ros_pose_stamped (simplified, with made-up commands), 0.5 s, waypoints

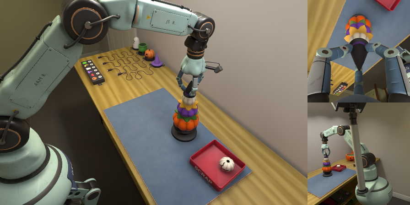R 586 -76 275, 0 0 -100, -100 -7 0, 30, tips 0 -23 146, 21 12 146, -20 12 146. Base. Camera 147 -530 746, 38 65 -66, 86 -51 -1
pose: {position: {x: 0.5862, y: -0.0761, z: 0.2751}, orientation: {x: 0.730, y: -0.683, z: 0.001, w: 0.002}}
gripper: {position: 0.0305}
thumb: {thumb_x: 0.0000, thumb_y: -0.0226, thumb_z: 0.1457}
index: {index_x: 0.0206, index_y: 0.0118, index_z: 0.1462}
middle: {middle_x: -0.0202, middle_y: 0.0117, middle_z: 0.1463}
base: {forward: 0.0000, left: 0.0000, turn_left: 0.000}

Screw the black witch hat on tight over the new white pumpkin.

pose: {position: {x: 0.5861, y: -0.0760, z: 0.2757}, orientation: {x: 0.775, y: -0.632, z: 0.001, w: 0.002}}
gripper: {position: 0.0378}
thumb: {thumb_x: 0.0000, thumb_y: -0.0270, thumb_z: 0.1460}
index: {index_x: 0.0239, index_y: 0.0137, index_z: 0.1464}
middle: {middle_x: -0.0240, middle_y: 0.0140, middle_z: 0.1465}
